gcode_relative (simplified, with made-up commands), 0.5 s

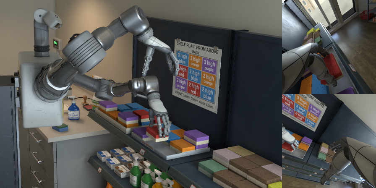R 465 -315 417, 0 0 -100, 100 0 0, 104, tips 9 -10 133, 25 112 135, 7 113 135, -11 113 131. L 561 -51 79, -3 -3 -100, -20 98 -3, 93, tips 10 2 135, 25 -107 136, 6 -107 136, -12 -105 131. Base. Camera -84 -1800 733, 30 92 -25, 95 -30 3

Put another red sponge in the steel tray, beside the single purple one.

T2 G91 G1 X-2.4 Y-1.0 Z-37.3 A-0.1 B0.4 C0.0 S90.7
T2 M100 (thumb) 1.1 1.6 -0.5
T2 M100 (index) 0.0 0.9 -0.4
T2 M100 (ring) 0.0 -1.7 -0.5
